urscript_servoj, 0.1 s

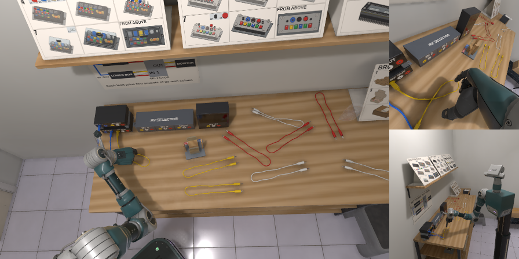R joints 6 14 11 111 -16 -113 101, 433 -370 115, 30 9 -95, -40 -89 -21, 54, tips 15 0 125, 15 94 126, 6 43 75, -10 40 66, -21 39 60. Torso joints 856. Base. Camera -166 -430 1276, 37 -21 -91, -66 -75 -10
servoj([0.1106, 0.2469, 0.1884, 1.9338, -0.2829, -1.9769, 1.7610])
rq_move(111)
set_thumb([0.015, 0.000, 0.125])
set_index([0.015, 0.094, 0.126])
set_middle([0.006, 0.043, 0.075])
set_ring([-0.010, 0.040, 0.066])
set_little([-0.021, 0.039, 0.060])
set_torso([0.856])
set_base([0.000, 0.000, 0.0000])

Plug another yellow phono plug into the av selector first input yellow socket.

servoj([0.0820, 0.2337, 0.2003, 1.9020, -0.2844, -1.9211, 1.7791])
set_middle([0.006, 0.043, 0.074])
set_base([0.000, 0.000, -0.0002])
